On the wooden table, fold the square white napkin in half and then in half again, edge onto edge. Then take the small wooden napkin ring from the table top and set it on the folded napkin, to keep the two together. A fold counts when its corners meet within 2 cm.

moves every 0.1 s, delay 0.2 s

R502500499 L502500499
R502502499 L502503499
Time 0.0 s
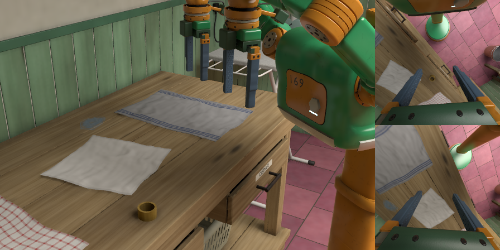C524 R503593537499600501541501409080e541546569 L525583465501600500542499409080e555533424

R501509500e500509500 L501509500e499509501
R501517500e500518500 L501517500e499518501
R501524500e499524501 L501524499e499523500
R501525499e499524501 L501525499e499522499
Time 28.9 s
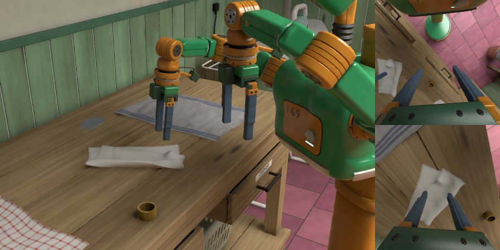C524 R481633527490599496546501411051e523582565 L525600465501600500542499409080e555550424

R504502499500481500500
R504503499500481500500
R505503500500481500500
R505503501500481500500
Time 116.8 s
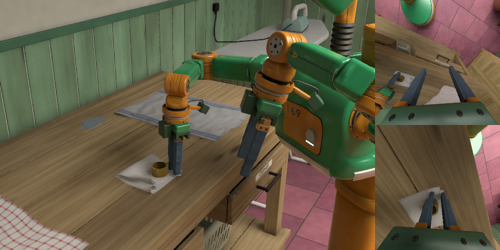C524 R489647505495600502549505413020e511590551 L526606439474597500499500400059e571557397

R500474502498502501500
R499471503497504502516
R499471504496504502500
R499472504496504502506
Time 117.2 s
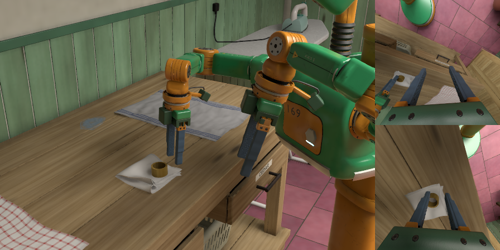C524 R489636505493600500547503412049e511586552 L526606439474597500499500400059e571557397

R499478503498503501500
R499485502499502501500
R500493500
hold
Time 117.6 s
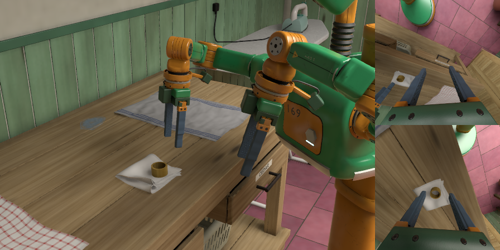C524 R488626507491600496542500409060e512583554 L526606439474597500499500400059e571557397

hold
hold
hold
hold
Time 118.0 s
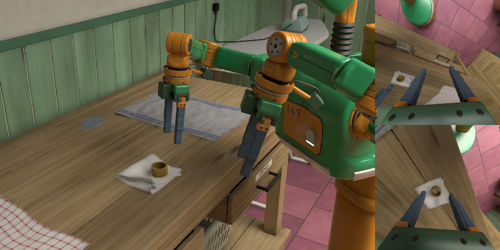C524 R488625507491599495542500409060e512583553 L526606439474597500499500400059e571557397

hold
hold
hold
hold
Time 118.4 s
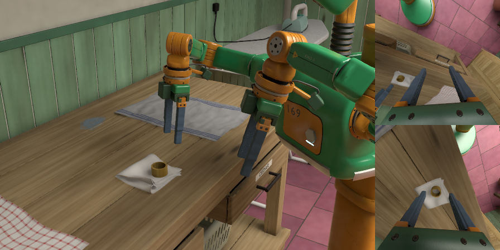C524 R488625507491599496542500409060e512583553 L526606439474597500499500400059e571557397

hold
hold
hold
hold
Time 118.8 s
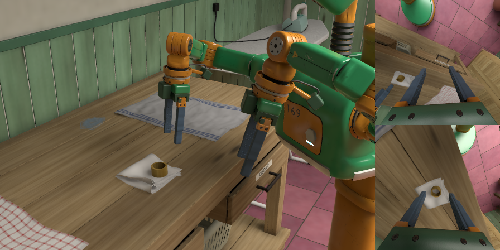C524 R488625507491599496542500409060e512583553 L526606439474597500499500400059e571557397

done
